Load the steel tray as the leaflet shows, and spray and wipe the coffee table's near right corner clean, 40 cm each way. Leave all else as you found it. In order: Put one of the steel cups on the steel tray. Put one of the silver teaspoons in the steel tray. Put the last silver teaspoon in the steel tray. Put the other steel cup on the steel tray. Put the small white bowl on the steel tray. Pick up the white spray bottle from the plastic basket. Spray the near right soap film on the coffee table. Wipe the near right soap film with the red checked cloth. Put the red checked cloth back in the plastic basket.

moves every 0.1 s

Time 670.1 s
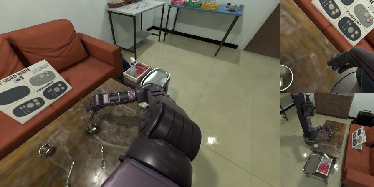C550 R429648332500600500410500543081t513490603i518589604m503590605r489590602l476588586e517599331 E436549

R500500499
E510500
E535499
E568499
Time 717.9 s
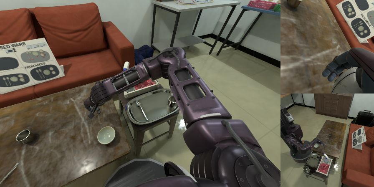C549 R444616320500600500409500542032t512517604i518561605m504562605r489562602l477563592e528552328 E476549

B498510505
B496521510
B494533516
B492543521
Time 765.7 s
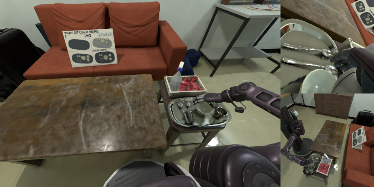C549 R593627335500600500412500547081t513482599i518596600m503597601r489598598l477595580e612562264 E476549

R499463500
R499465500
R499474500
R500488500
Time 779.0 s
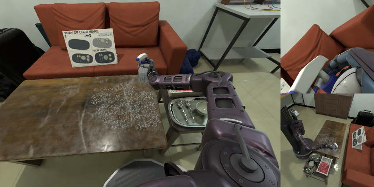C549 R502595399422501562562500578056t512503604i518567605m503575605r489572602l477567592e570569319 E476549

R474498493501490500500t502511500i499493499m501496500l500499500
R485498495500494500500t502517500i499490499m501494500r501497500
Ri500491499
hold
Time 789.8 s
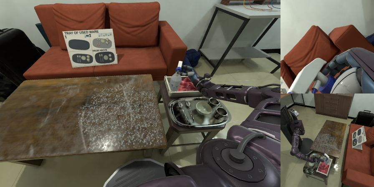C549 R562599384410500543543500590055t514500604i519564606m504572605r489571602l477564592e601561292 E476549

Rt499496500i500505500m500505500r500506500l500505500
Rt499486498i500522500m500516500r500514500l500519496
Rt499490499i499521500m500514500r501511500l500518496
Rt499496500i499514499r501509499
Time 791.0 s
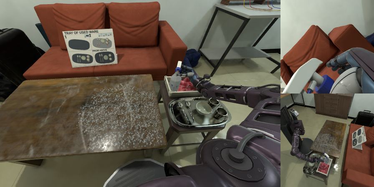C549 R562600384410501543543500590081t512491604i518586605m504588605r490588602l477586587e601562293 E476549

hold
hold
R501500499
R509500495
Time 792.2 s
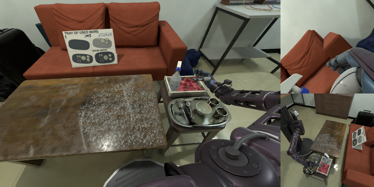C549 R582600374410501543543500590081t512491604i518586605m504588605r490588602l477587587e605558286 E476549

R499499500
hold
R499499502500501498500
R499501506501502494500
R500502513501504488500
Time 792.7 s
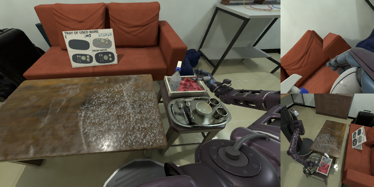C549 R582600375411504545544498590081t512491604i518586605m504588605r490588602l477587587e605558286 E476549

R502504519501506482500
R504505524501508477500
R505507527500509472500
R506508529498509467500
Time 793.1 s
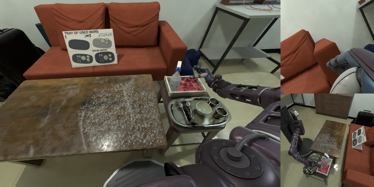C549 R584604386421531554550481584081t512491604i518586605m504588605r490588602l477587587e604559288 E476549

R508509527495507465500
R510509523492505464500
R510510518489502463500
R509510511486498465500
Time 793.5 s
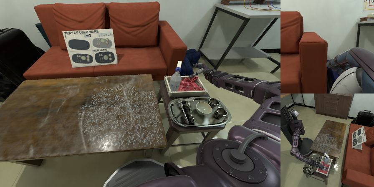C549 R589609395452570553541465584081t512491604i518586605m504588605r490588602l477587587e601560293 E476549

R507510505483495467500
R505508498482491471500
R502507492481487476500
R499506488482484480500
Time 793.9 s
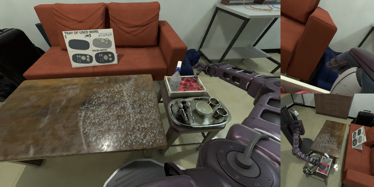C549 R592614395482595527516476596081t512491604i518586605m504588605r490588602l477587587e599559296 E476549

R497504486484484484500
R496502486486484487500
R496500487489485491500e497506502
R497500490492489495500e498512500
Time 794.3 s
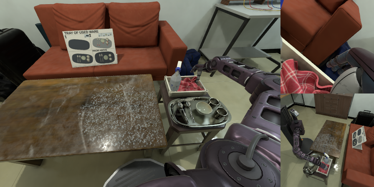C549 R591615389497600505490495599081t512491604i518586605m504588605r490588602l477587587e597560298 E476549

R498500493494493497500e497518500
hold
R500499498
hold
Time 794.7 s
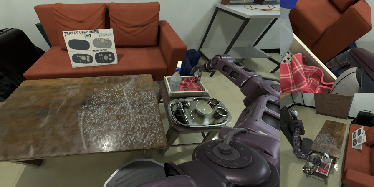C549 R591616386500600499484500599081t512491604i518586605m504588605r490588602l477587587e597564298 E476549

hold
R499499500
hold
R498503500t500505501i500497500m500495500r500495500l500497502
R495514500i500497500
R493526499i500498500
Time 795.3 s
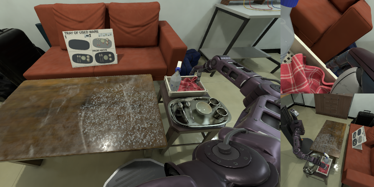C549 R590618387500600500484500599075t512495604i517581607m504584605r490584602l477584588e597565298 E476549

R493533499t500507501m500501500
R495534499t500500499i500506498m500499500
R497531499t500503501i500506499
R499526500501499499500t500510501i500501500m500495500
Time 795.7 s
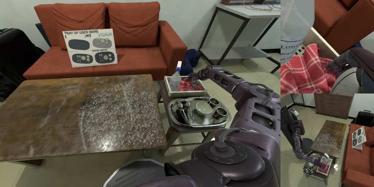C549 R588632386500600500484500599072t513498605i517582606m504583605r490583602l477584588e594571299 E476549

R499521500t500498500i500501499m500499500
R499515499500500500500i500501499m500501500
R500507499t500496499i500504499m500499500r500495500l500496502
Rt500505500i500502499m500497500
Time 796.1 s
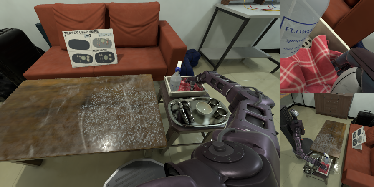C549 R588639386500600500483500599071t512498605i517582607m504582605r490582602l477583589e592575300 E476549

Rt501512501i500499500m500496500
Ri500496501m500496500
Rt500510500i500496501m500496500r500498500l500498501
R499500500t501518498i500491501m500494499
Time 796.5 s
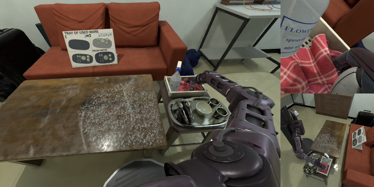C549 R589639386500600500483500599058t513508606i517580607m504577605r490578602l477579590e592575301 E476549

Rt502529494i500484501m500491499r500497500l500498501
Rt502529492i500482499m500489499r500494500l500495501
Rt502524491i500482496m500486498r500489500l500489501
Rt501517492i500482494m500484498r500487500l500487500
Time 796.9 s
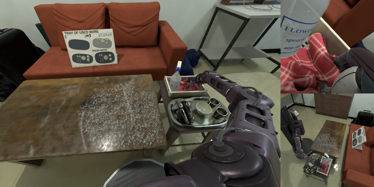C549 R588639387500600500483500599012t515538599i517560606m504564604r490572602l477572592e592575301 E476549

Rt501513494i500484494m500483497r500483500l500484500
Rt501509496m500488499
Rt501510496i500487496m500491499r500491500l500492500
Rt501512494i500486496m500491498r500495500l500495500
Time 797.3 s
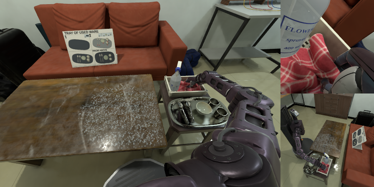C549 R588640387500600500483500599001t515541598i517556604m503553604r490555602l477557592e592575301 E476549

Rt501513494i500486496r500496500l500496500
Rt501514493i499485495m500491497r500496500l500496500
Rt501515492i499484495m501490497l500497500
Rr500497500l500497500
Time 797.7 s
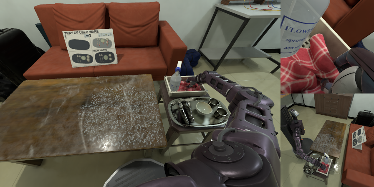C549 R588639387500600500483500599000t515542599i517556605m503551605r490550602l477552592e592575301 E476549

Ri500483494m501490496
Rt502516491i500483494m500489496r500498500l500498500
Rr500498500
Rt501517491i499482494
Rl500499500
Ri499482493r500499500
Rt502518490i500481493m501489496r500498500l500498500
Rm501489495
Rt502518489m501488495
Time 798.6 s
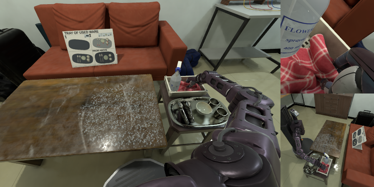C549 R588639387500600500483500599000t515542600i518555606m503550606r490546602l477548592e592575301 E476549

Rt502519489l500499500
R499498499i499480492r500499500
R499487499
R500472499
R499458500
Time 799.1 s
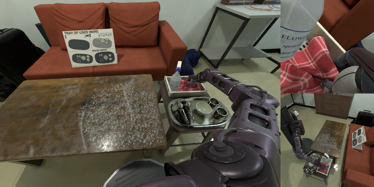C549 R588634386500600500484500599000t515542600i516555606m502549606r490545602l476547592e594572299 E476549

R499450500
R499446499
R499445499l500499500
R500450499
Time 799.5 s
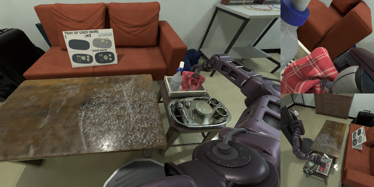C549 R588612386500600500483500599000t515542600i516555606m502549606r490545602l476547592e598563297 E476549

R500457500
R499473500
hold
hold
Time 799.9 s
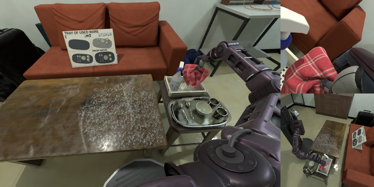C549 R588600386500600500483500599000t515542600i516555606m502549606r490545602l476546592e598561297 E476549

hold
hold
hold
hold
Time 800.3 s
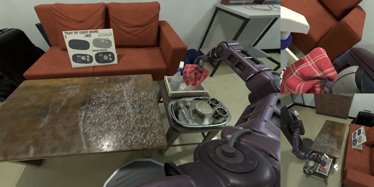C549 R588600386500600500483500599000t515542600i516555606m502549606r490545602l476546592e598561297 E476549

hold
hold
hold
hold
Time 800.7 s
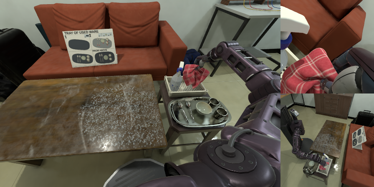C549 R588600386500600500483500599000t515542600i516555606m502549606r490545602l476546592e598561297 E476549

hold
hold
hold
hold
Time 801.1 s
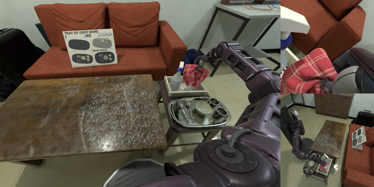C549 R588600386500600500483500599000t515542600i516555606m502549606r490545602l476546592e598561297 E476549

hold
hold
hold
hold
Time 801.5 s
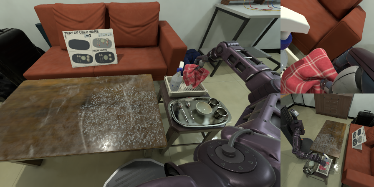C549 R588600386500600500483500599000t515542600i516555606m502549606r490545602l476546592e598561297 E476549

hold
R491497488503495500500
R482496476505489501500
R477495466506485501500
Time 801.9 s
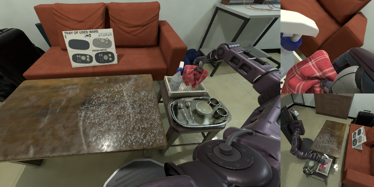C549 R585600382500600504476496597000t515542600i516556606m502549606r490545602l476546592e602557292 E476549

R474496463505484502500
R471496462505482503500e513473470
R468496463505482503500
R464497465504482503500
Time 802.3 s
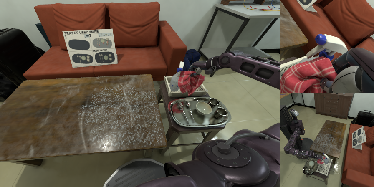C549 R573598367495599512453487588000t515543600i516556606m502549606r490545602l476546592e607545280 E476549

R460499467502482502500
R456501472500482501500
R451503477498483499500
R448505484497485497500
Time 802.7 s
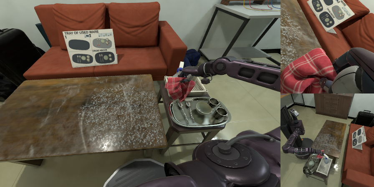C549 R555599355491599511433486573000t516543600i516556606m502548606r490545602l476546592e608544278 E476549

R447509490495487496500r500499500
R450517496495489496500
R454526500495491496500
R463536504496494496500
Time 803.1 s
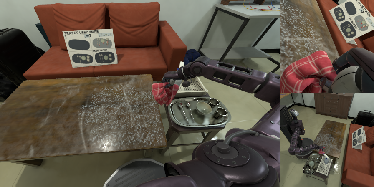C549 R535606352496600503421496561000t517543600i516556606m502547605r490544602l476546592e602557291 E476549

R474543506498498497500
R485547508499500498500
R493548509500502499500
R498545508500503499500m501490495
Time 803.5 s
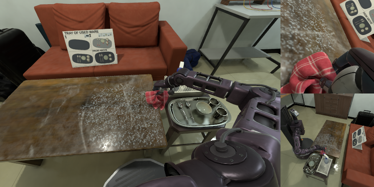C549 R527626355500600500420500561000t517543600i516556606m502547605r490544602l476546592e595570299 E476549

R500539507501503500500
R501531506501502500500
R501524505501502500500
R500513502i501479492
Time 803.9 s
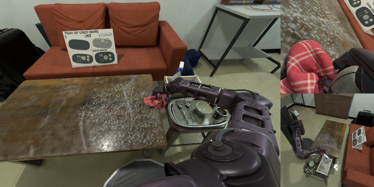C549 R527640358500600500423500563000t517543600i516556606m502546605r490544602l476546592e592577300 E476549

R500505500
R500502499500500499500m502492496
hold
hold
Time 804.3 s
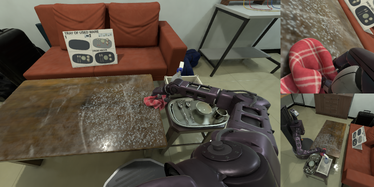C549 R527640359500600501423499564000t518543600i517556606m503546605r490544602l476546592e591577300 E476549

R496502499
R476503497
R453503495
R441503494
